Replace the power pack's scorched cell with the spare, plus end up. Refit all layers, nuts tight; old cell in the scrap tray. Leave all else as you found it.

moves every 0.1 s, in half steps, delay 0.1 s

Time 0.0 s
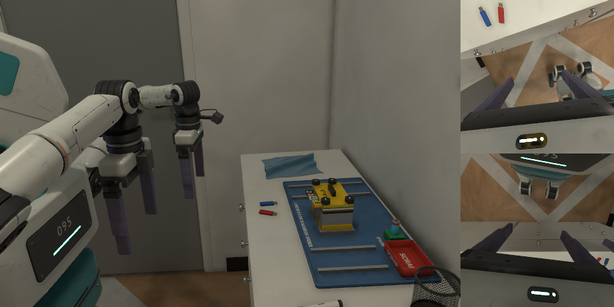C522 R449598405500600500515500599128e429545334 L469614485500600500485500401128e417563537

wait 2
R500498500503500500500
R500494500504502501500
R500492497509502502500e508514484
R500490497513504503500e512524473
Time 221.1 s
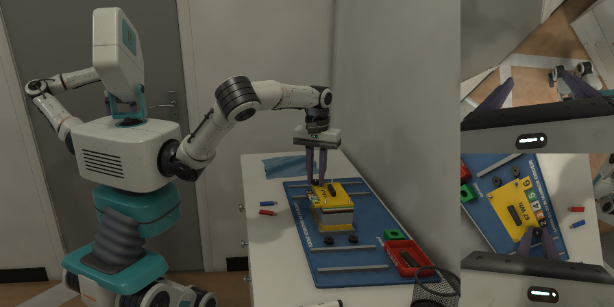C522 R559626500500600500416500554023e502545452 L380614631500600500585500448128e312563603

R498500499500512500500
hold
hold
R498500499500502500511
hold
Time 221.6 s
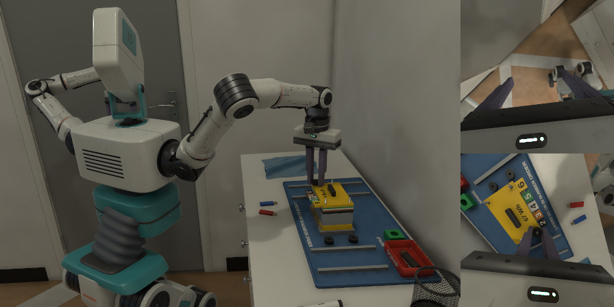C522 R559626500500600500420500560023e501544453 L380614631500600500585500448128e312563603

hold
hold
hold
R502500501
R502492501500484500500
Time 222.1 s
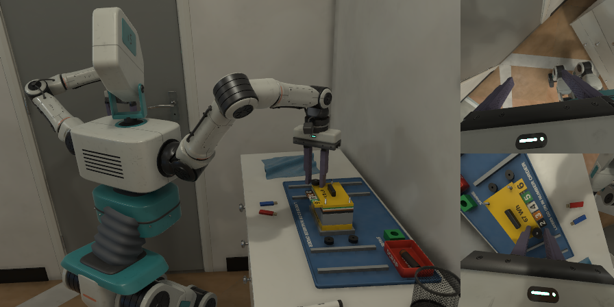C522 R558626500500600500420500561034e501544453 L380614631500600500585500448128e312563603

R500478500500452500500
R502466501500424500500e515528476
R503460505500408500500e522534477
R505466512499400502500
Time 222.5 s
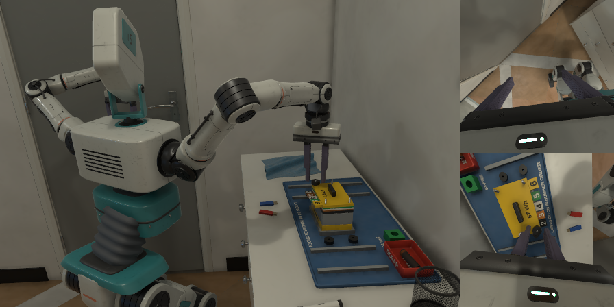C522 R559621500500600500405500531034e502547450 L380614631500600500585500448128e312563603

R509478523499396502500
R513492534500396500500
R514502537500396500500
R513512534500396500500
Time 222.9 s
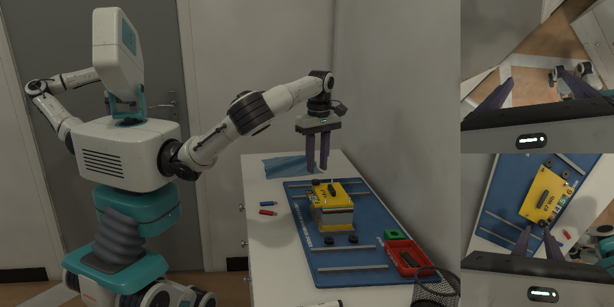C522 R561616505500600500411500454034e510554449 L380614631500600500585500448128e312563603

R513520529500396500500
R509526523500396500500
R504534517500396500500
R502540510503396500500
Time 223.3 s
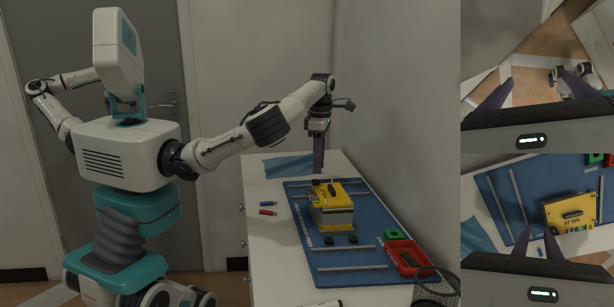C522 R563620511500600499471499404034e519563452 L380614631500600500585500448128e312563603

R502544504503398500500
R502548501500398500500
R500548500500396500500
R500546500500402500500
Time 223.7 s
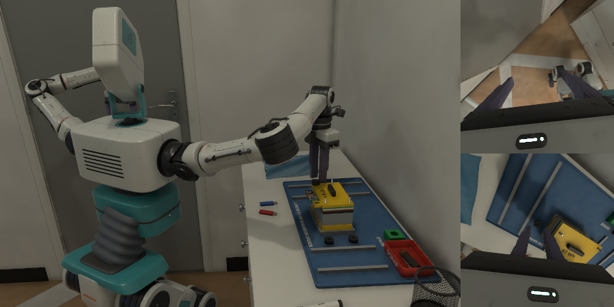C522 R564630513500600500548500412034e524573450 L380614631500600500585500448128e312563603

R500540500500412500500
R500530500500438500500
R500512500500472500500
hold
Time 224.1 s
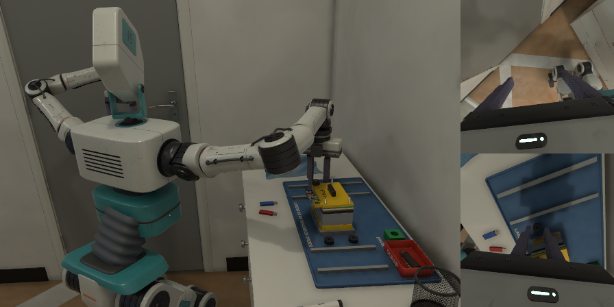C522 R564638513500600500591500459034e525578449 L380614631500600500585500448128e312563603

R500500500
hold
R500506500
R498516499
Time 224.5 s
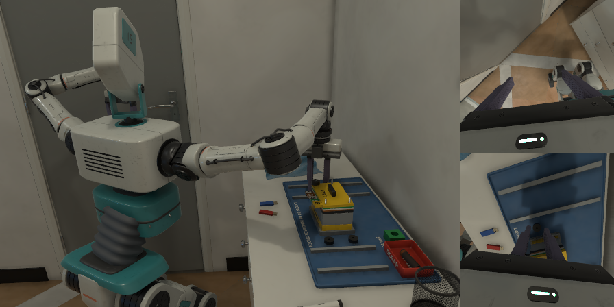C522 R564639513500600500592500461034e525578449 L380614631500600500585500448128e312563603

R498524499
R498526499
R498526499500502500500
R500522500500506500500
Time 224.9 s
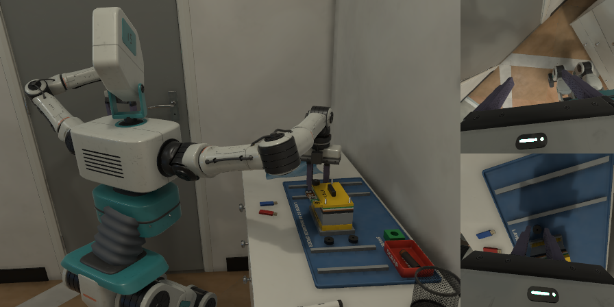C522 R563644512500600500592500461034e525578448 L380614631500600500585500448128e312563603

R500518500500508500500
R500516500500508500500
R500512500501502498484
R500506500500492500500
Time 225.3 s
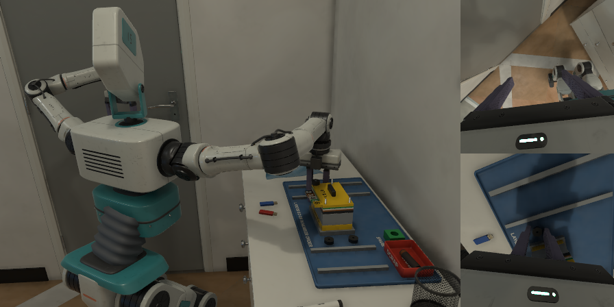C522 R563648512500600500590500456034e525578448 L380614631500600500585500448128e312563603

R501502498500490500500
hold
hold
R500500500
R500500500500500500492
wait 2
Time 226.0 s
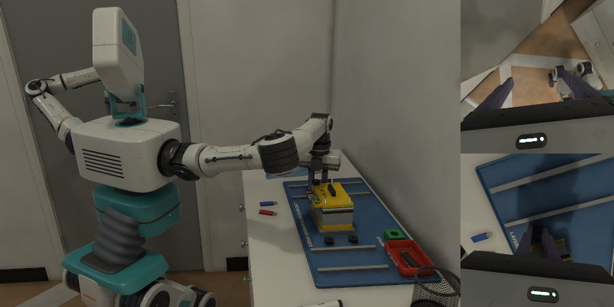C522 R563649512500600500592500461025e524578448 L380614631500600500585500448128e312563603

R500488500
R500474500500492500500
R500458500500460500500
R500444500500426500500
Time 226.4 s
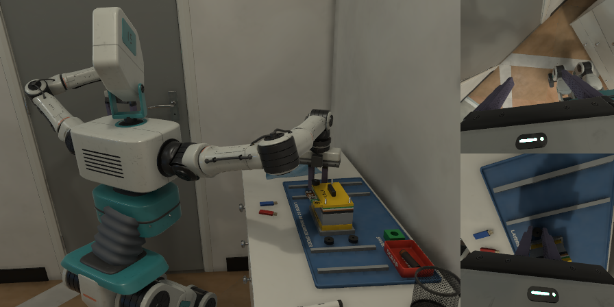C522 R563645512500600500595500467025e524578448 L380614631500600500585500448128e312563603

R500436500500408500500
R500432500500402500500e507498511
R500432500499398502500e493458512
R500432497498398499500e483434514
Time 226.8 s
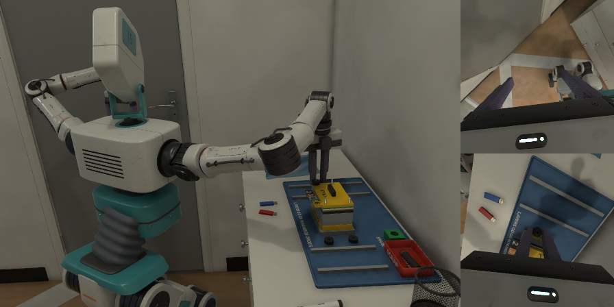C522 R563630512500600500593500537025e525579449 L380615631500600500585500448128e312563603

R504438495500398500500e482446509
R509448486500398500500e484458507
R517464473500398500500e482470500
R523478462500398500500e483478496
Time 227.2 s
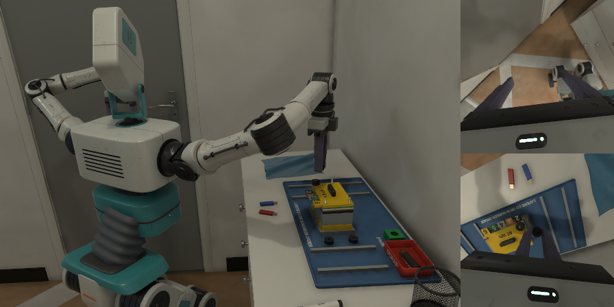C522 R565617510500600500540500592025e521567451 L380614631500600500585500448128e312562603

R528492456500400500500e492500491
R527506455500404500500e503524484
R518520468498420499500
R510524485498442499500
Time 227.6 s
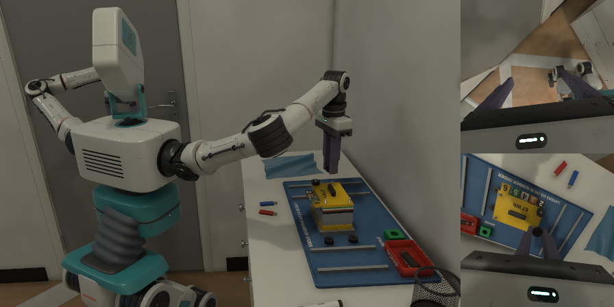C522 R570617501500600501468499595025e520567449 L380614631500600500585500448128e312563603

R504516495498468499500
hold
hold
R499500502500500500500
hold
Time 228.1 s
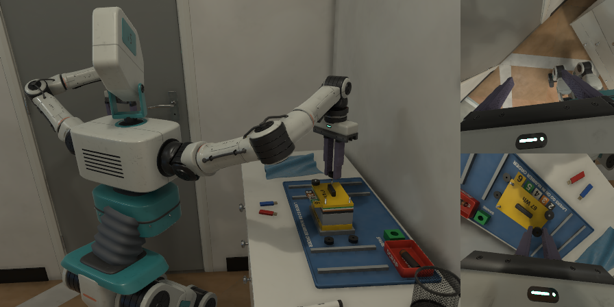C522 R571619500500600500449500586025e520571447 L380614631500600500585500448128e312563603

R500502500
R500506500
R500510500
R500512500
R500514500
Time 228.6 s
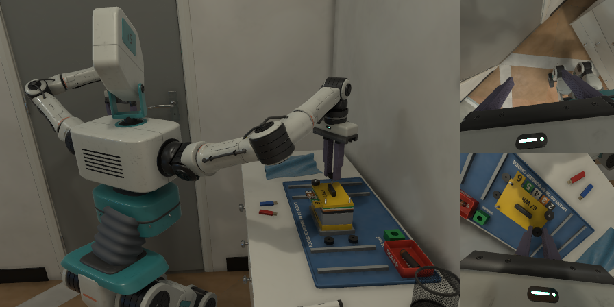C522 R571621500500600500449500586025e520571447 L380614631500600500585500448128e312563603

R500516500
R500514500
R500512500
hold
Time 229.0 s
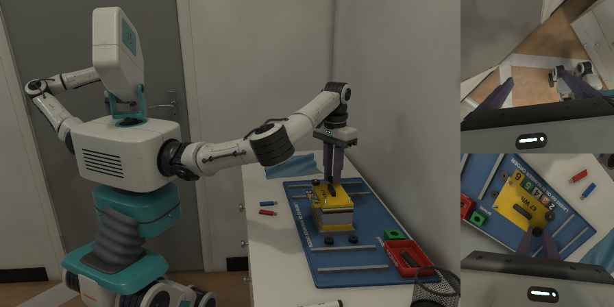C522 R571624500500600500449500586025e520572446 L380614631500600500585500448128e312563603

hold
R500504500500550500500
R500504500500600500500
R500504500499616502500
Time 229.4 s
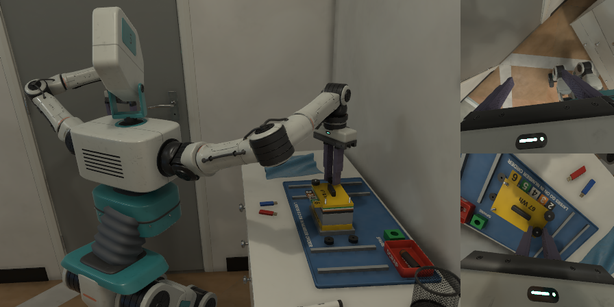C522 R571624500500600500463500593025e520571446 L380614631500600500585500448128e312563603

R500504500499618502500
R500504500500618500500
R500504500500618500500e483462512
R500504500500618500500
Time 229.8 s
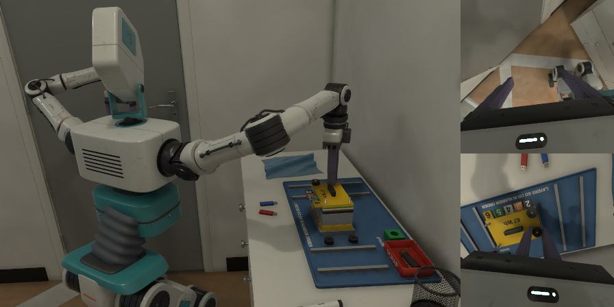C522 R571624500500600500549500587025e517565448 L380614631500600500585500448128e312563603

R500504500500618500500
R500504500500618500500
R500504500500618500500
R500504500500618500500e483458524
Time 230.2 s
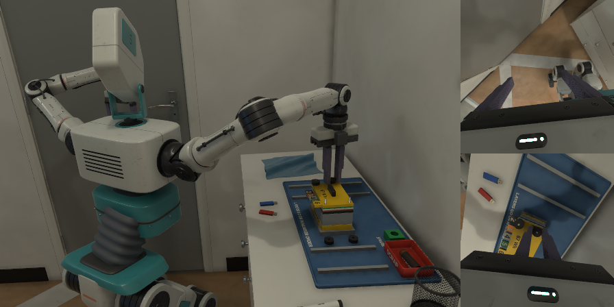C522 R571624500500600500599500516025e514557451 L380614631500600500585500448128e312563603

R500504500500618500500
R500504500500618500500
R500504500500618500500e491476521
R500504500500618500500e496492507
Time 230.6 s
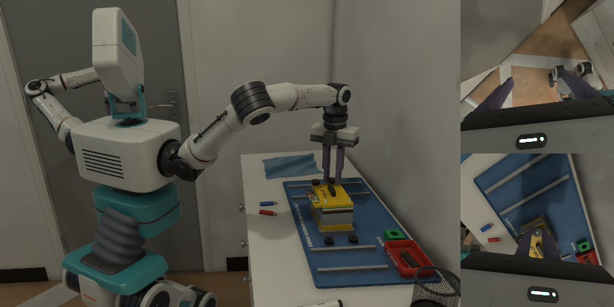C522 R571624500500600500574500433025e510548457 L380614631500600500585500448128e312563603

R500504500500618500500e502500501
R500504500500618500500e503502500
R500504500500618500500e500498503
R500504500500618500500e500498503
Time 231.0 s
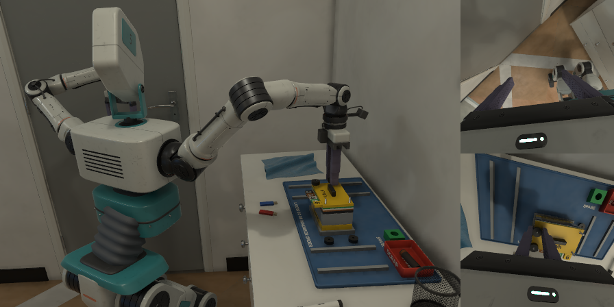C522 R571625500500600500494500400025e510547458 L380614631500600500585500448128e312563603

R500504500500618500500e503502500
R500504500500618500500e503504497
R500504500500618500500e503504497
R500504500500618500500e500498503
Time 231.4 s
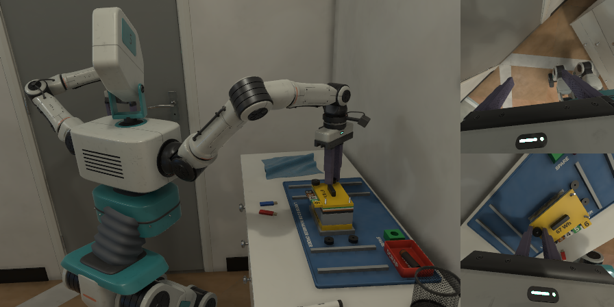C522 R571625500500600500418500442025e510547458 L380614631500600500585500448128e312563603

R500504500500614500510e499496504
R500504500500594500500
R500504500500568500500
R500504500500538500500
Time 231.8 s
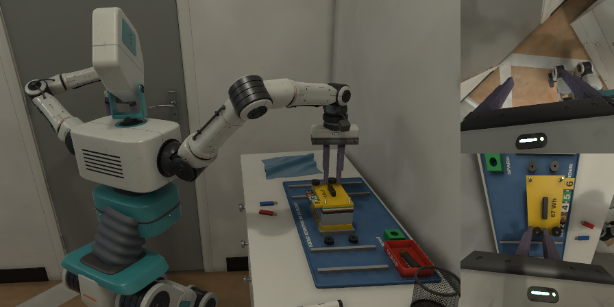C522 R571625500500600500402500520025e509546459 L380614631500600500585500448128e312563603

hold
hold
hold
hold
hold
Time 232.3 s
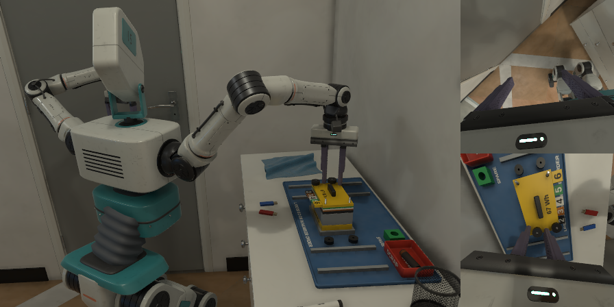C522 R571625500500600500407500536035e508544461 L380614631500600500585500448128e312563603

R500500500500452500500
R500500500500404500500
R500500500500390500500e519544464
R500500500500390500500
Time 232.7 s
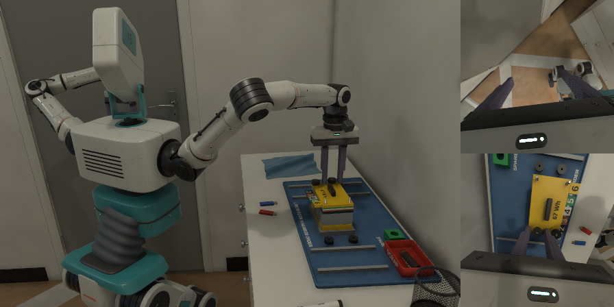C522 R571625500500600500400500490035e510547457 L380614631500600500585500448128e312563603

R500500500500390500500
R500500500500388500500
R500500500500388500500
R502500501500388500500
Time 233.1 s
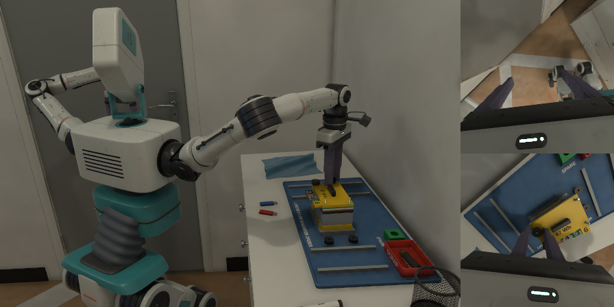C522 R571625500500600500442500418035e514557451 L380614631500600500585500448128e312563603

R500500500500388500500
R500502500500390500500
R499500502500390500500
R499500502500388500500
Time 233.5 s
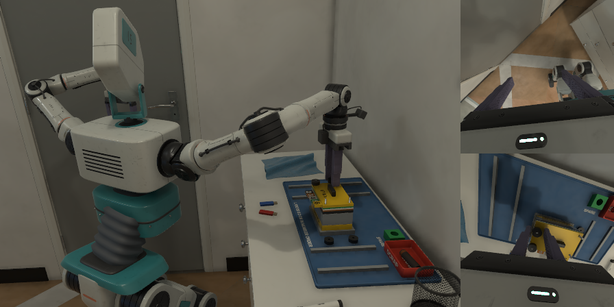C522 R571625500500600500524500403035e517564448 L380614631500600500585500448128e312563603

R500500500500388500500
R501500498500388500500
R500500500500388500500
R500500500500390500500e506512499
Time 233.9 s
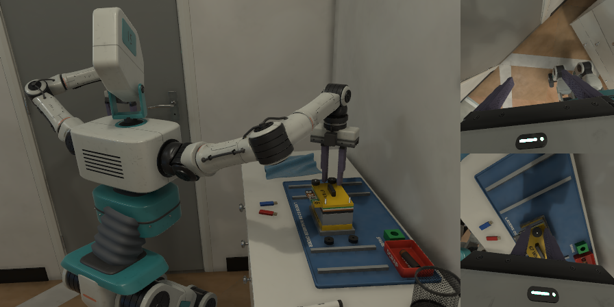C522 R571625500500600500589500455035e520571447 L380614631500600500585500448128e312563603

R500502500500390500500e502500501
R500500500500388500500e502500501
R500500500500388500500e499496502
R500500500500388500500
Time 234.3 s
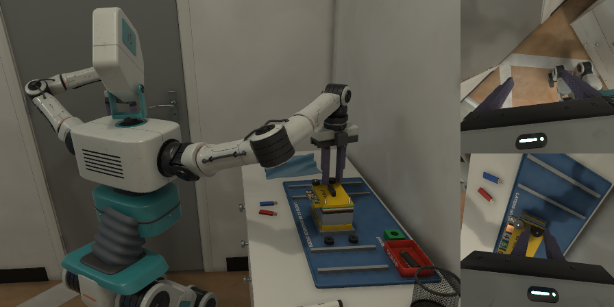C522 R571625500500600500592500538035e520572446 L380614631500600500585500448128e312563603

R500500500500388500500e500498500
R500500500500388500500
R498500499498388499500e503506500
R500502500500392500500e497494500
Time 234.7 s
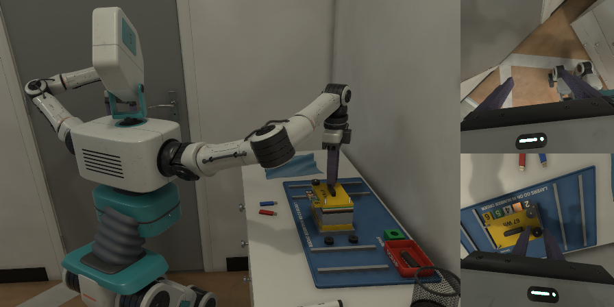C522 R571625500500600500531500595035e521573446 L380614631500600500585500448128e312562603

R500500500500414500500
R500500500500442500483
R500500500500470500500
R500500500500490500500
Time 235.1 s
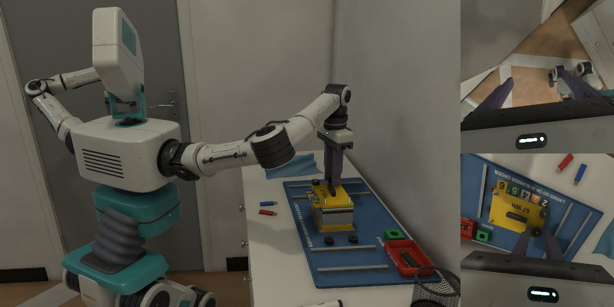C522 R571625500500600500475500597035e521573446 L380614631500600500585500448128e312563603

hold
R500500500500508500500
R500500500500550500500
R500500500500596500494
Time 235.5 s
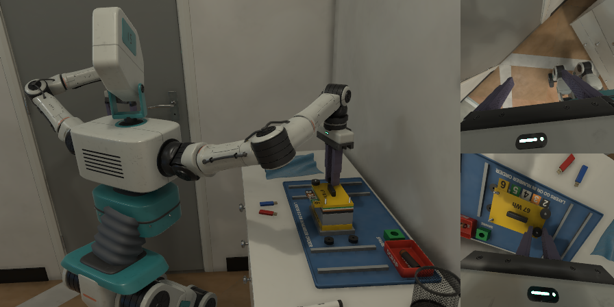C522 R571625500500600500480500598023e521573446 L380614631500600500585500448128e312563603

R500500500500614500500
R500500500500616500500e486466507
R500500500500616500500
R500500500500616500500
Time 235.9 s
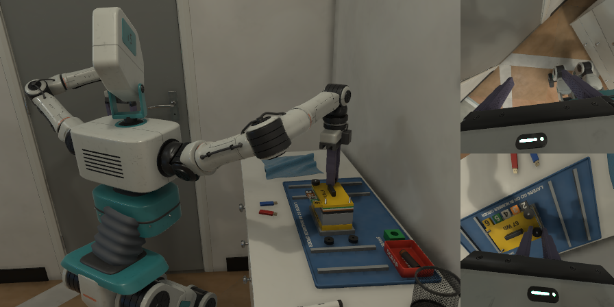C522 R571625500500600500561500579023e518567447 L380614631500600500585500448128e312563603

R500500500500616500500
R500500500500616500500
R500500500500618500500e485460519
R500500500500618500500
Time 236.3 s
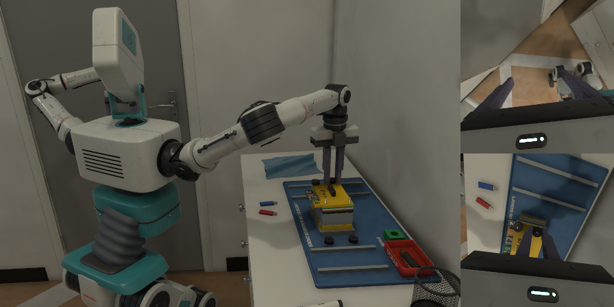C522 R571625500500600500600500501023e515560449 L380614631500600500585500448128e312563603

R500500500500616500500
R500500500500616500500
R500500500500616500500
R500500500500616500500
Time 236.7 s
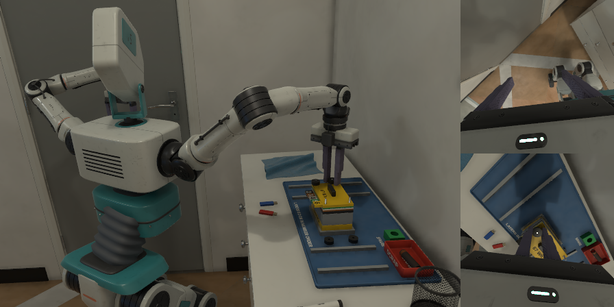C522 R571625500500600500563500422023e512551454 L380614631500600500585500448128e312563603

R500500500500616500500e492478519
R500500500500616500500e499496504
R500500500500618500500e501502498
R500500500500618500500e503504497
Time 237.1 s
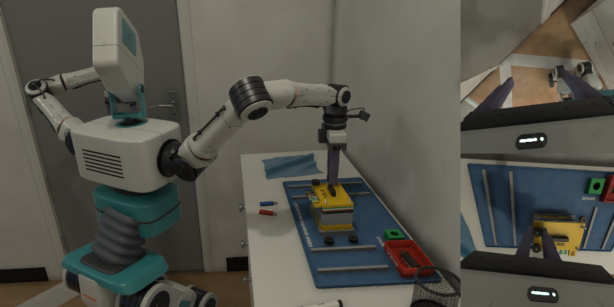C522 R571625500500600500479500402023e510547458 L380614631500600500585500448128e312563603

R500500500500616500500e500500500
R500500500500616500500e499498502
R500500500500616500500e500500500
R500500500500616500500e501502498
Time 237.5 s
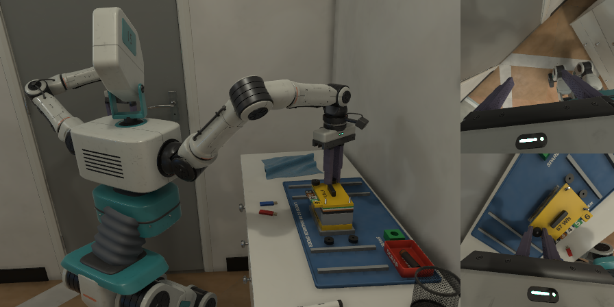C522 R571625500500600500410500456023e510547458 L380614631500600500585500448128e312563603

R500500500500618500500e501502498
R500500500500614500511
R500500500500592500500e491478521
R500500500500566500500
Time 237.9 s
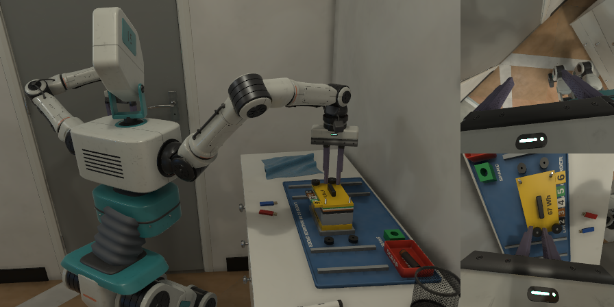C522 R571625500500600500408500539023e509545459 L380614631500600500585500448128e312563603

R500500500500536500500
hold
R500500500500502500500
hold
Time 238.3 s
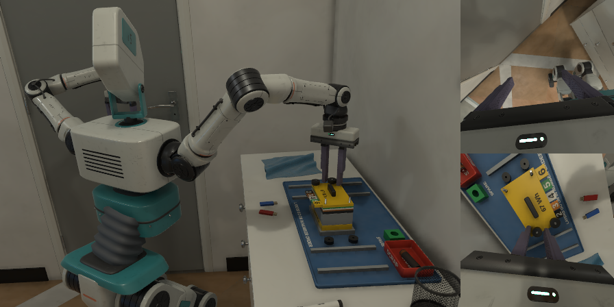C522 R571625500500600500419500559034e508543462 L380614631500600500585500448128e312563603

hold
hold
R500500500500450500500
R500500500500400500500
R500502500500384500500
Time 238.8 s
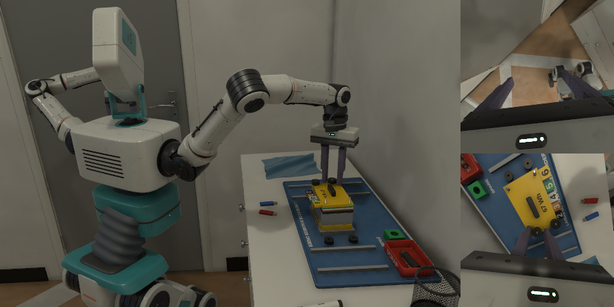C522 R571625500500600500411500546034e509544460 L380614631500600500585500448128e312563603

R500500500500384500500
R500500500500384500500
R500500500500384500500
R500500500500382500500
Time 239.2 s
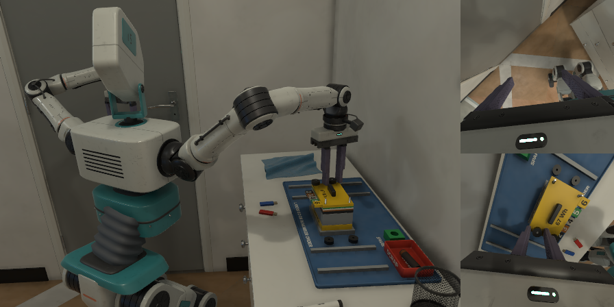C522 R571625500500600500408500460034e512553453 L380614631500600500585500448128e312563603

R500500500500382500500
R500500500500384500500
R500500500500384500500
R500500500500384500500
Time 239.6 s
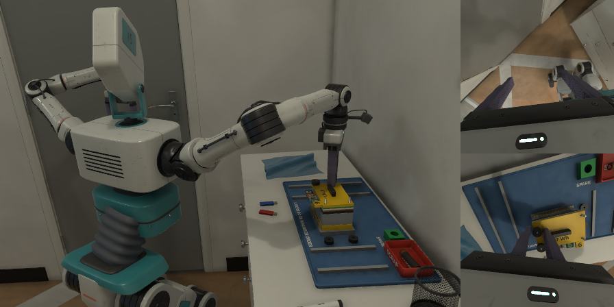C522 R571625500500600500475500403034e516561449 L380614631500600500585500448128e312563603

R502500501500384500500
R500500500500384500500
R500502500500384500500
R500502500500384500500
